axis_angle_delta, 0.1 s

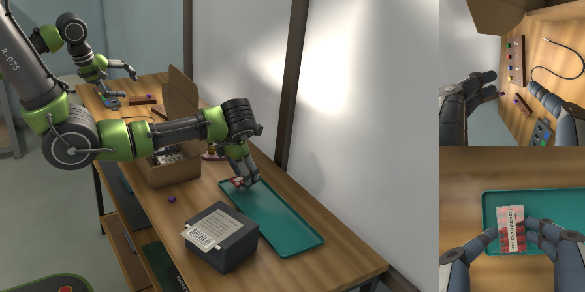R 618 -221 48, 32 -1 -95, 4 -100 3, 38, tips 0 -28 145, 12 27 146, -12 27 147. L 454 221 161, 81 0 -59, -59 0 -81, 44, tips 0 32 145, 12 -30 146, -12 -30 146. Base. Camera 117 -989 682, 42 75 -51, 88 -47 3

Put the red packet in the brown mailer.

right position: -3.9 -2.6 2.4; rotation: 0.38 0.23 0.90 4.2; gripper: 2.3; thumb: 0.0 0.6 -0.1; index: 0.0 -0.5 -0.1; middle: 0.0 -0.5 -0.1
left position: 0.0 0.0 0.0; gripper: 4.5; thumb: 0.0 0.0 0.0; index: 0.0 0.0 0.0; middle: 0.0 0.0 0.0
base: 0.0 0.0 0.0
